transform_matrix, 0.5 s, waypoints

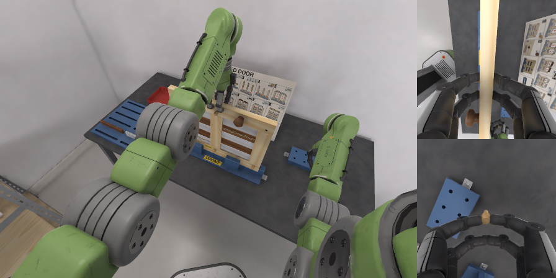R 446 -515 813, -3 -11 -99, -100 9 2, 8, tips 18 -12 131, 18 12 131, -18 5 129, -18 -5 129. L 622 -128 1056, 0 0 -100, 81 -58 0, 15, tips 18 15 145, 18 -16 146, -18 -16 146, -18 15 146. Base. Head -9 52. Camera 109 -14 1523, 61 -9 -79, -15 -99 0
right matrix: -0.091 -0.995 -0.031 0.446 -0.990 0.094 -0.109 -0.515 0.111 0.020 -0.994 0.813; gripper: 0.008; thumb: 0.018 -0.012 0.131; index: 0.018 0.012 0.131; middle: -0.018 0.005 0.129; ring: -0.018 -0.005 0.129
left matrix: 0.585 0.811 0.002 0.622 0.811 -0.585 0.003 -0.128 0.003 0.000 -1.000 1.056; gripper: 0.015; thumb: 0.018 0.015 0.145; index: 0.018 -0.016 0.146; middle: -0.018 -0.016 0.146; ring: -0.018 0.015 0.146
base: 0.000 0.000 0.000
head: -0.150 0.900

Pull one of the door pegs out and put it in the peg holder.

right matrix: -0.057 -0.998 0.003 0.490 -0.989 0.057 0.135 -0.542 -0.135 0.005 -0.991 0.780; gripper: 0.000; thumb: 0.018 0.008 0.117; index: 0.018 -0.017 0.106; middle: -0.018 -0.020 0.108; ring: -0.018 0.021 0.107
left matrix: 0.584 0.812 0.002 0.622 0.812 -0.584 0.005 -0.129 0.005 -0.001 -1.000 1.057; gripper: 0.000; thumb: 0.018 -0.015 0.127; index: 0.018 0.029 0.115; middle: -0.018 0.029 0.115; ring: -0.018 -0.027 0.118
